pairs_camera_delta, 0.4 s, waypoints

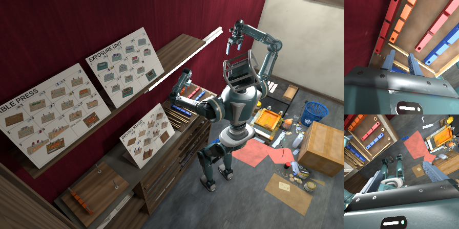R 488 -510 1711, 1 67 74, 85 -40 35, 110. L 99 -229 1958, -12 60 79, 93 35 -13, 36. Base. Camera 1430, -1 -67 -74

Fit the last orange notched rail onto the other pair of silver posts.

R: position x=+0 y=+0 z=+0 rotation rx=-0.1 ry=+0.0 rz=+0.0 | L: position x=+25 y=-48 z=+87 rotation rx=-0.2 ry=+8.6 rz=+14.6 | base forward=+0 left=+0 turn_left=+0.0
